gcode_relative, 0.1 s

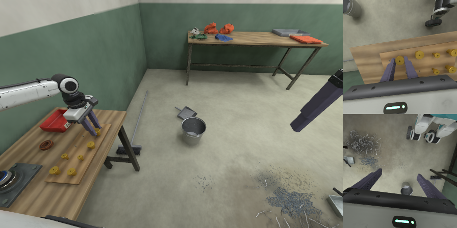R 400 -300 325, 0 0 -100, 0 100 0, 128. L 459 463 56, 0 0 -100, -99 -12 0, 31. Base. Camera 151 17 549, 70 15 -70, 21 -98 0

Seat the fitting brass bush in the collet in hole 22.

T2 G91 G1 X-3.2 Y0.5 Z18.7 A0.0 B0.0 C0.0 S0.8
